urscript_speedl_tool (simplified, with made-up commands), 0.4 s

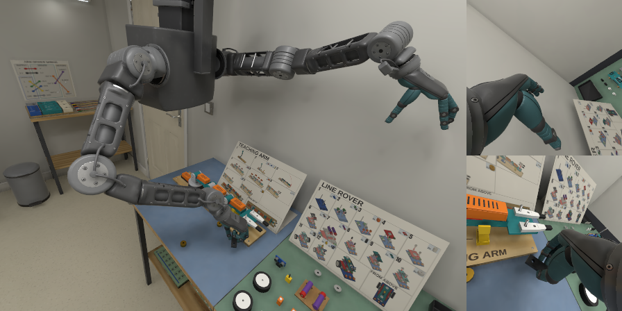R 74 675 581, -1 100 0, 100 1 -3, 18, tips 15 29 125, 24 62 125, 6 62 125, -10 40 61. L 508 139 544, 25 96 14, -84 14 53, 96, tips 15 12 123, 21 -106 124, 4 -106 125, -13 -107 122. Base. Camera 1591, 5 47 88, 100 -10 0

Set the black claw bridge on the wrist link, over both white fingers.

right: speedl(in_tool([0.088, 0.054, -0.141, 0.00, 0.02, 0.66]), a=5)
right: rq_move(248)
right: set_thumb([0.000, 0.000, 0.000])
right: set_index([0.000, 0.000, 0.000])
right: set_middle([0.000, 0.000, 0.000])
right: set_ring([0.000, 0.003, -0.006])
left: speedl(in_tool([0.000, 0.000, 0.000, 0.00, 0.00, 0.00]), a=5)
left: rq_move(0)
left: set_thumb([0.000, 0.000, 0.000])
left: set_index([0.000, 0.000, 0.000])
left: set_middle([0.000, 0.000, 0.000])
left: set_ring([0.000, 0.000, 0.000])
set_base([0.000, 0.000, 0.000])
